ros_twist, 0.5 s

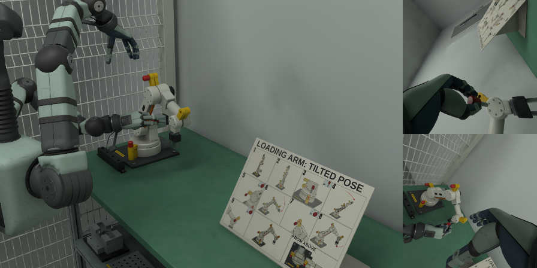R 469 13 1362, 0 0 -100, 100 0 0, 81, tips 13 -10 103, 18 89 104, 3 90 105, -11 90 102. L 588 1 1112, 95 -22 -23, 7 86 -51, 13, tips 12 -25 104, 19 -48 105, 5 -54 105, -9 -36 47. Base. Camera -455 -1053 1657, 72 58 -37, 62 -78 -1

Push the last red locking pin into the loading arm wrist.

right_twist: {linear: {x: 0.000, y: -0.001, z: 0.000}, angular: {x: 0.00, y: 0.00, z: 0.00}}
right_gripper: {position: 0.081}
right_thumb: {thumb_x: 0.000, thumb_y: 0.000, thumb_z: 0.000}
right_index: {index_x: 0.000, index_y: 0.000, index_z: 0.000}
right_middle: {middle_x: 0.000, middle_y: 0.000, middle_z: 0.000}
right_ring: {ring_x: 0.000, ring_y: 0.000, ring_z: 0.000}
left_twist: {linear: {x: 0.021, y: -0.071, z: 0.047}, angular: {x: -0.03, y: -0.43, z: -0.09}}
left_gripper: {position: 0.000}
left_thumb: {thumb_x: 0.000, thumb_y: 0.000, thumb_z: 0.000}
left_index: {index_x: 0.000, index_y: 0.000, index_z: 0.000}
left_middle: {middle_x: 0.000, middle_y: 0.000, middle_z: 0.000}
left_ring: {ring_x: 0.000, ring_y: 0.000, ring_z: 0.000}
cmd_vel: {linear: {x: 0.000, y: 0.000}, angular: {z: 0.000}}
